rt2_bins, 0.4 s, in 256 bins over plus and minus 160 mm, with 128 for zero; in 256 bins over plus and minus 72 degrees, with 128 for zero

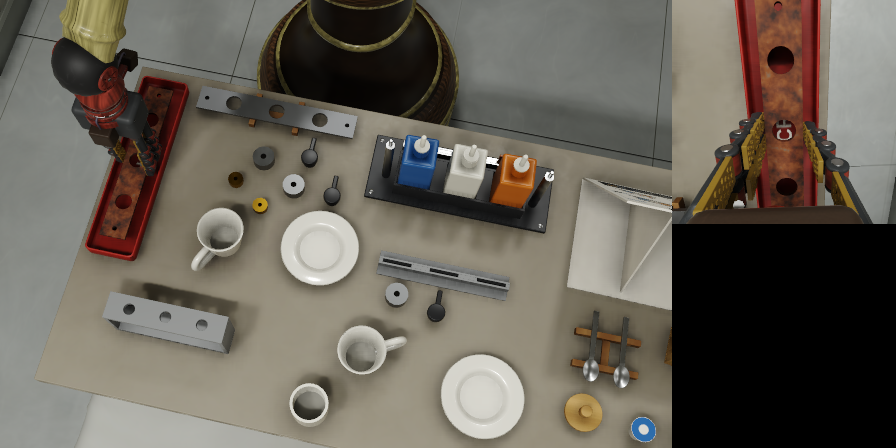R 694 8 47, 0 0 -100, 38 -93 0, 41. Camera 965 582 1221, -29 -19 -94, -57 82 0

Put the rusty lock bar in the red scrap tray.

0 129 128 121 128 128 128 147
